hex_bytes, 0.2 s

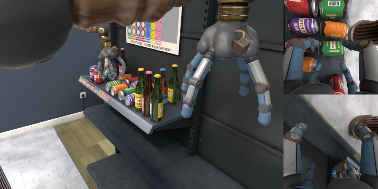R 189 203 467, 0 100 0, -57 0 82, 195, tips 0 -110 179, 109 0 179, 0 109 179, -109 0 179. L -184 405 1307, 21 94 -27, -13 -24 -96, 107, tips 0 63 179, 64 0 179, 0 -63 179, -63 0 179. Base. Camera 502, 0 38 92, 100 -1 0

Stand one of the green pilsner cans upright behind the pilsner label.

8008008008008008000008008008008008008008008008008008008008017F982E800800800732800800800800800800800800800800800800800800800
